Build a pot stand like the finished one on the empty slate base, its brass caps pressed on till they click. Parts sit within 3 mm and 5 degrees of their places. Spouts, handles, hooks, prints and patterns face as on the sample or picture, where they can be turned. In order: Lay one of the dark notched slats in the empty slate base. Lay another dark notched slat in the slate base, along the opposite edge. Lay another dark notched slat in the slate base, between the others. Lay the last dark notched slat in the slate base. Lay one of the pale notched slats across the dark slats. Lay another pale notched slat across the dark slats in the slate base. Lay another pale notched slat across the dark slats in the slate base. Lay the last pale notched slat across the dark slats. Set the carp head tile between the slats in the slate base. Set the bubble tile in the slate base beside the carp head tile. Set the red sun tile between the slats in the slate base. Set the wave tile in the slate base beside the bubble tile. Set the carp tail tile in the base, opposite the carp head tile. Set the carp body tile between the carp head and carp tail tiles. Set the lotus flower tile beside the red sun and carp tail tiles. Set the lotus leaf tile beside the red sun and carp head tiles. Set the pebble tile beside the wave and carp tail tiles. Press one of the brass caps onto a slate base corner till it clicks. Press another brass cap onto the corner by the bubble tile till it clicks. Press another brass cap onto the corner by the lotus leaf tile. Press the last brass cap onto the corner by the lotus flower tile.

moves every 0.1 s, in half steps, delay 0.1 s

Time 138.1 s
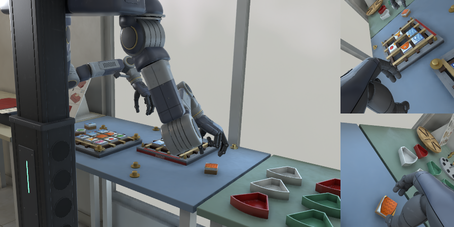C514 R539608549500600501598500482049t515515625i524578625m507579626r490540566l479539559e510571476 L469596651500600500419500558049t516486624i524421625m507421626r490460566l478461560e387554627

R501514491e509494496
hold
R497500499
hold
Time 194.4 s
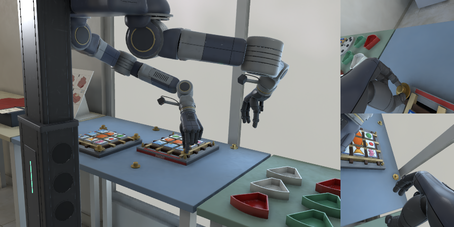C514 R576584565500600499475501597049t515514625i524578625m507579626r490540566l479539560e557518470 L517612567498600497476503597005t515468624i516440625m507455563r490457556l478458551e449538626

L498504501
L497504499
L496506500
L496506501
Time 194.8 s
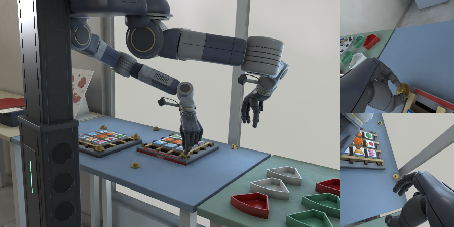C514 R576583565500600499475501597049t515514625i524578625m507579626r490540566l479539560e557518470 L517614567497600496476503597005t515468624i516440625m507455563r490457556l478458551e449539625

L498504501
hold
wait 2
L497502499
L497508499
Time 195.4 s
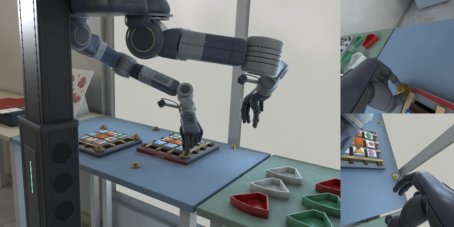C514 R576583565500600499475501597049t515514625i524578625m507579626r490540566l479539560e557518470 L517615567497600496476503597005t515468624i516440625m507455563r490457556l478458551e449540625

L497512499
L496516500
L496522500
L496528501
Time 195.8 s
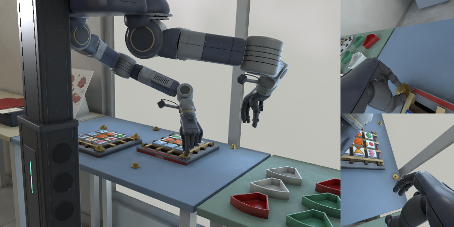C514 R575583565500600499475501597049t515514625i524578625m507579626r490540566l479539560e557518470 L517615567498600496475504597006t515469624i516441625m507455563r490457556l478458551e449541624

L496530501
L494532502
L494534502
hold
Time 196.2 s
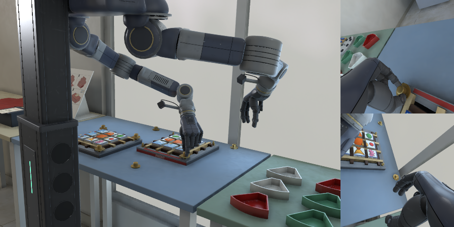C514 R575583565500600499475501597049t515514625i524578625m507579626r490540566l479539560e557518471 L517615567498600495475504597006t515470624i516442624m507455563r490457556l478458551e449541624

L494536502
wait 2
L498506501
L496508501
L496504500
L494496500
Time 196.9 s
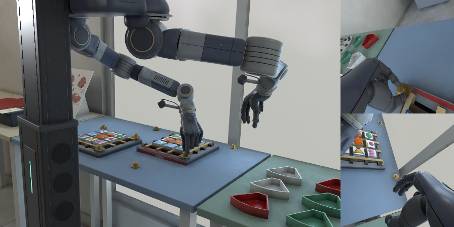C514 R576584565500600499475501597049t515514625i524578625m507579626r490540566l479539560e557518471 L517615567497600496476503597006t515469624i516441624m507455563r490457556l478458551e449542624

L496494500
Lt501490497i501509497
Lt502488497i502511496
hold
Lt501491497i501509497
L497498499t500497499i500503499
Lt500501500i500499500
Lt500502500i500497500
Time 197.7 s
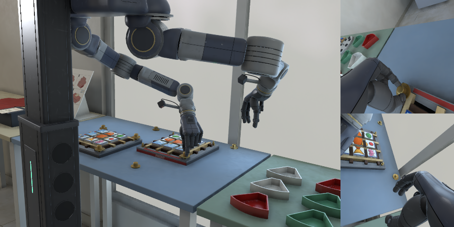C514 R576583565500600499475501597049t515514625i524578625m507579626r490540566l479539560e557518470 L517615567497600496476503597007t515469624i516441625m507455563r490457556l478458551e448541624

L498496501t500503500i500496500
L496488501
L496478500i499497500m500500502r500501502l500501501
L488470498502504499500i499497500m500501506r500502504l500501503e498480512
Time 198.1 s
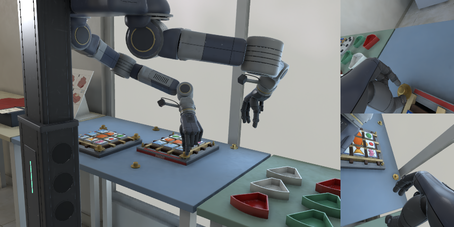C514 R576583565500600499475501597049t515514625i524578625m507579626r490540566l479539560e557518470 L517613567497600496476503597012t515472624i516437625m507455563r490457556l478458551e448541625

L474468495502508499500m500500505r500503505l501502506e493476516
L447474486501516497500m500500503r500501506l500500504e479484519
L421484480501524497500m500502504l500500502e468490521
L402492476501530497500m500502505r500499503l500500502e463494521
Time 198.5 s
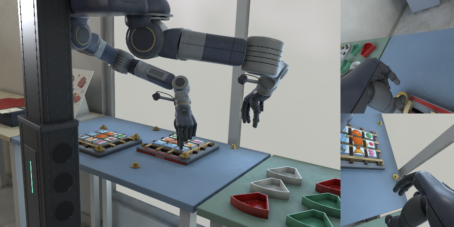C514 R576583565500600499475501597049t515514625i524578625m507579626r490540566l479539560e557518470 L509607565498600497485502599013t515473624i515434625m507456568r490460562l478460556e446537628

L390498472501534497500r500500502e462494519
L387502469502536499500r500500502
L389504470502536499500m499499502l501500502
L402512474502532499500r500501501e477502507
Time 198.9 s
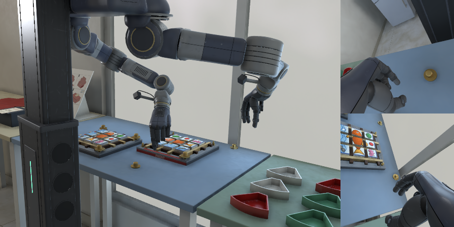C514 R575583565500600499475501597049t515514625i524578625m507579626r490540566l479539560e557518470 L485607559500600499511501599012t515473624i515433625m507458572r490459565l478460558e437535633

L421518480500526500500e486502503
L450522487500516500500l500501501
L476522494
L491514499501502502500
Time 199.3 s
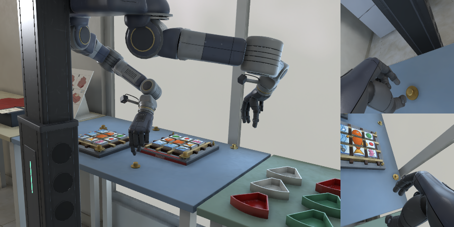C514 R575583565500600499475501597049t515514625i524578625m507579626r490540566l479539560e557518470 L471612555501600500527500596013t515473624i515433625m506457574r490460566l479461560e433536634

hold
L499500498
hold
hold
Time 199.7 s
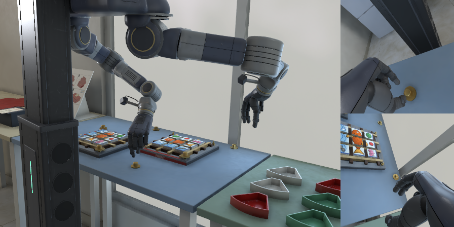C514 R576584565500600499475501597049t515514625i524578625m507579626r490540566l479539560e557518470 L471612555500600500528500596013t515473624i515433625m506457574r490460566l478461560e433537633

hold
L498508501
L500516500
L499524498499498498500
L497528499
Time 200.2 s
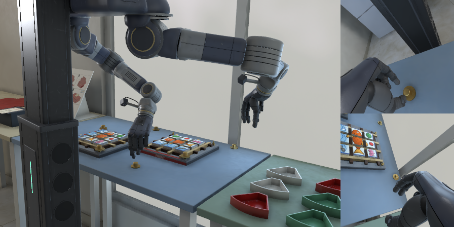C514 R575583565500600499475501597049t515514625i524578625m507579626r490540566l479539560e557518470 L471614555500600500528500596013t515473624i515433625m506457574r490460566l478461560e433538633

L497528499500500500500
L498524501
L497518499
L498514501e504502499
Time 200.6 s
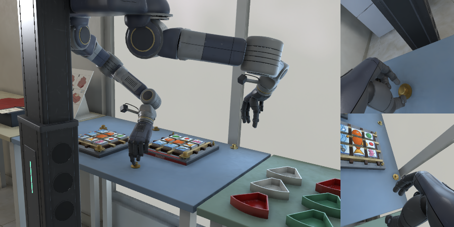C514 R576583565500600499475501597049t515514625i524578625m507579626r490540566l479539560e557518470 L471621555500600500527500596013t515473624i515433625m506457574r490460566l478461560e433542631

hold
hold
hold
Lt500495500i500503500
hold
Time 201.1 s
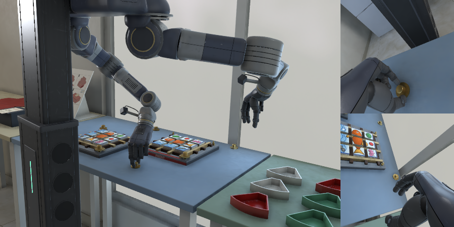C514 R576583565500600499475501597049t515514625i524578625m507579626r490540566l479539560e557518470 L471622555500600500527500596012t515473624i515433625m506457574r490460566l478461560e433542631

Li500503500
L497500499t500496500i500504500
Lt500496500
Lt500501500i500504500
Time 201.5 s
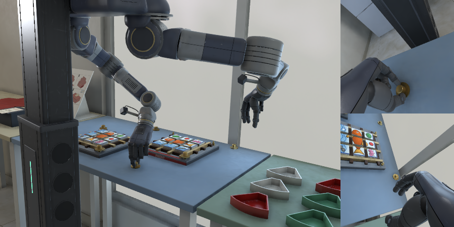C514 R576583565500600499475501597049t515514625i524578625m507579626r490540566l479539560e557518470 L471622555500600500527500596006t515468624i515437625m506457574r490460566l478461560e433542631

Li501505500
Li501505500
Lt500499500i500502500
Lt501493498i501505498l501500499
Lt501488497i501510497m500500497r500500497l501500497
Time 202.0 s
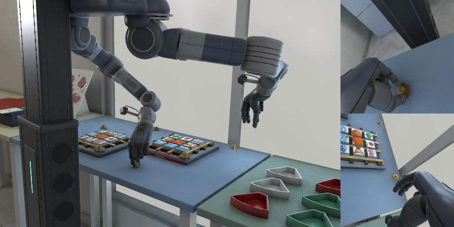C514 R576583565500600499475501597049t515514625i524578625m507579626r490540566l479539560e557518470 L471622555500600500527500596006t515469624i516439626m506457574r490460566l479461560e433542631

Lt502485496i502513495
L498496501m500500497r500500497l501500497
L498486501i502513496m500500497r500500497l501500497
L498470501t501491497i501508497m500500497
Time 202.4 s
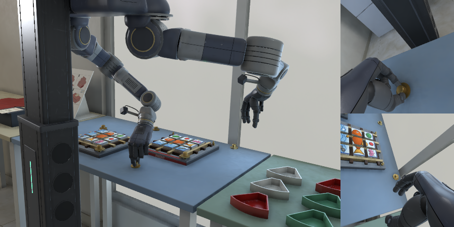C514 R576584565500600499475501597049t515514625i524578625m507579626r490540566l479539560e557518470 L471622555500600500527500596004t515467624i516440625m506456571r490460562l479461556e433542631

L498454505500498500500t501494499i501505499m500500497r500500497l500500498
L498446522500490500500t500494498i501506498m500500497r500499498l500499498
L500446549500482500500t500492498i501508498m500500497e453462527
L502458577500474500500t500491497i501510497m500500497r500499498e431462527
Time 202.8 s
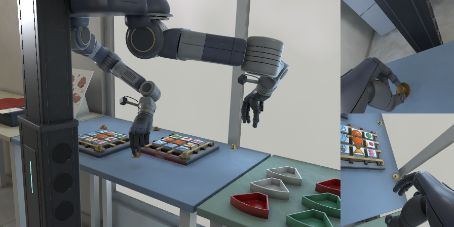C514 R576584565500600499475501597049t515514625i524578625m507579626r490540566l479539560e557518470 L471610561500600500520500598004t515467624i516439626m506456567r491460559l479460553e427535636

L504474597500468500500t501490497i502511497m500500497l500499499e416472520
L503490606500464500500t502488497i502512496m500499498r499499498e410482512
L504500608500462500500t502487496i502513495m500499498l500499499e420488504
L505506601500464500500r500499499l500499499e437496497
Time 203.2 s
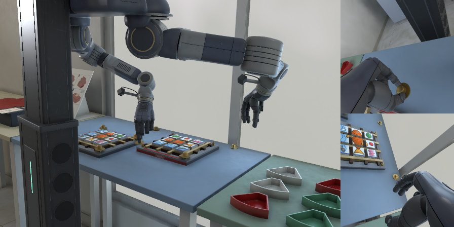C514 R575583565500600499475501597049t515514625i524578625m507579626r490540566l479539560e557518470 L472607581500600500497500600004t515467624i516440626m506456564r490459557l479459552e413530639

L504512587500470500500i502512496r500499499e455502494
L503518561501478502500t501489497i502510497e474506495
L500522532501488502500t501493498i501507498r500499499e492510497
L499518509t501495499i501506499m500500501r500499500
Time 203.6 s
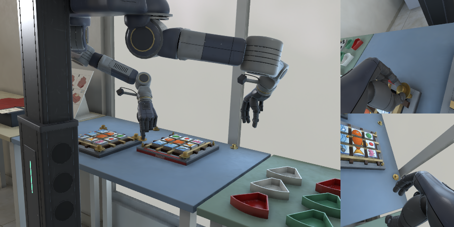C514 R575583565500600499475501597049t515514625i524578625m507579626r490540566l479539560e557518470 L473610598500600499476501597004t515467624i516440625m506455563r490458556l478458551e401530638

L498508501502500499500m500500502r500500501l500501501
Li501506498r500500502
Lt500494498m500501502
L499498498
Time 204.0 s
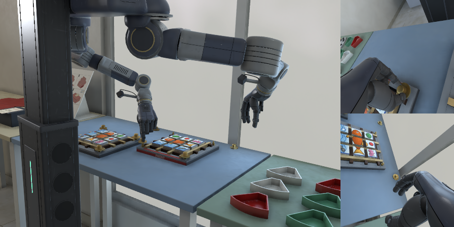C514 R575583565500600499475501597049t515514625i524578625m507579626r490540566l479539560e557518470 L473612598500600500476500597005t515468625i516440626m506455565r490458558l478459552e401532638

hold
hold
L499498498
hold
L499498498
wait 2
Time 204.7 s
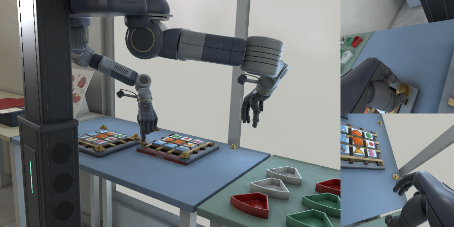C514 R575583565500600499475501597049t515514625i524578625m507579626r490540566l479539560e557518470 L474612598500600500476500597005t515467624i516439625m506456566r490458558l478459552e401531638

L499500503498500501500
L499502503496500501500
L499504503496500501500
L498504501
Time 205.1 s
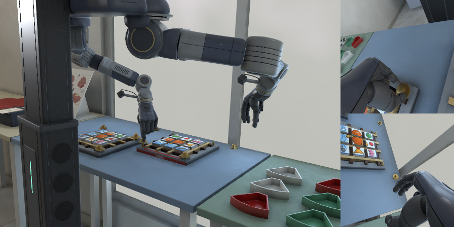C514 R575583565500600499475501597049t515514625i524578625m507579626r490540566l479539560e557518470 L474612599499600498476502597005t515467624i516439625m506456566r490458558l478459552e402532638

L497504499
L497506499
L498506501
L498504501
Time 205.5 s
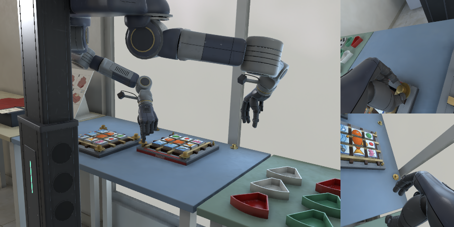C514 R575583565500600499475501597049t515514625i524578625m507579626r490540566l479539560e557518470 L474613599499600498476502597005t515467624i516439625m506456566r490458558l478459552e402533637

L499504498
L499506498
hold
hold
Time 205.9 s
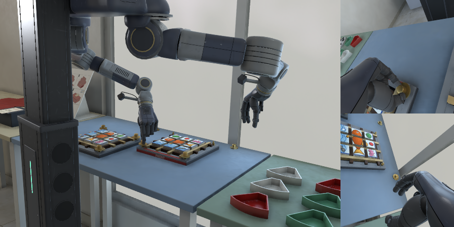C514 R575583565500600499475501597049t515514625i524578625m507579626r490540566l479539560e557518470 L474615599499600498476502597005t515467624i516439625m506456566r490458558l478459552e402534637

hold
L497502499
L497508499
L497512499
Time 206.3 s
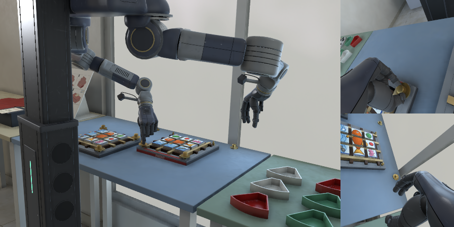C514 R575583565500600499475501597049t515514625i524578625m507579626r490540566l479539560e557518470 L474615599499600498476502597005t515467624i516440625m506456566r490458558l478459552e402534637

L497518499t502493498i501507498l501500501
L498522501t502491498i501508498m500499499r500500499l501500500
L498526501t501489497i501509497m500499498l500499499
L498528501t501488497i501511497r499499498
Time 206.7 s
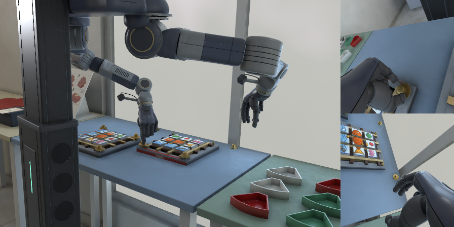C514 R575583565500600499475501597049t515514625i524578625m507579626r490540566l479539560e557518471 L474615598499600498476502597005t515468624i516440625m506455565r490458558l479459552e402535637

L498530501t501487496i501512496
Lt501486496m500500499l500500499
Lr500500499
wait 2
L499504503
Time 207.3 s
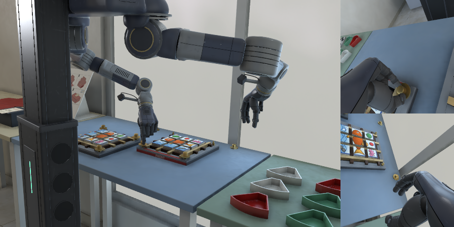C514 R575583565500600499475501597049t515514625i524578625m507579626r490540566l479539560e557518471 L474615598499600498476502597006t515469624i516441625m506455563r490457556l478458551e403535637

L497506503
L498502501t501487497i502512496
L497494499
L497492499t501488497
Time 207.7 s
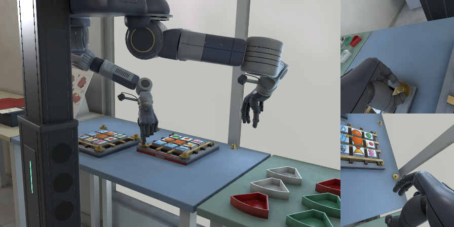C514 R576584565500600499475501597049t515514625i524578625m507579626r490540566l479539560e557518470 L474615599499600498476502597004t515467624i516440625m506455563r490457556l478458551e402535637

Li502513495
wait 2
L497498499t500494498i501507498
Lt500499500i500500501
Lt500501500i500498500
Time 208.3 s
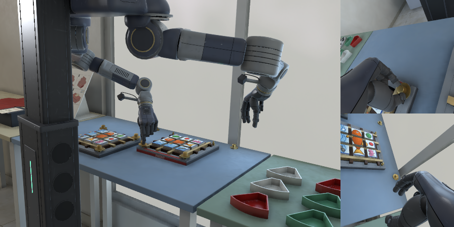C514 R575583565500600499475501597049t515514625i524578625m507579626r490540566l479539560e557518470 L474615599499600498476502597005t515468624i516440625m506455563r490457556l478458551e401535637

L500496500t500502500i500497500
L499488498t500504499i499497499
L498478501t500505500i499496500m500500502r500501502l500501501
L497470510500494500500m500500504r500503503l501503503e491480506
